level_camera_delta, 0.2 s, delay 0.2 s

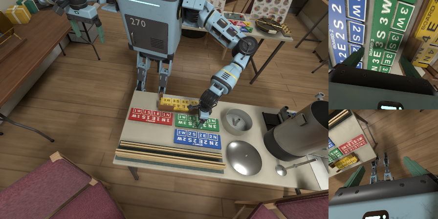R -304 384 637, 0 100 0, -95 0 30, 110. L 266 781 468, 0 100 0, 11 0 99, 102. Base. Camera 833, 5 83 56, 100 -6 0

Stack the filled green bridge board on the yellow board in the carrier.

R500500500 L500517499
